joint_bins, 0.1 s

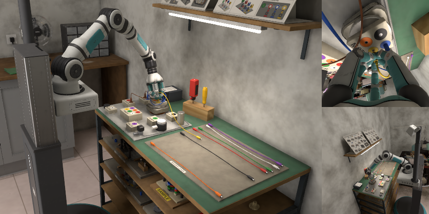R joints -21 48 86 -28 56 120, 635 117 114, 3 -40 -92, 15 -91 40, 5, tips 0 -9 141, 9 -3 145, 8 8 144, -8 9 144, -10 -4 146. Torso joints 750. Base. Camera -353 -1459 817, 50 78 -38, 85 -53 2

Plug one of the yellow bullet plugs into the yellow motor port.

128 129 128 128 127 128 40 128 134 122 128 127 130 130 126 128 126 127 130 128 128 130 128 128 128 128
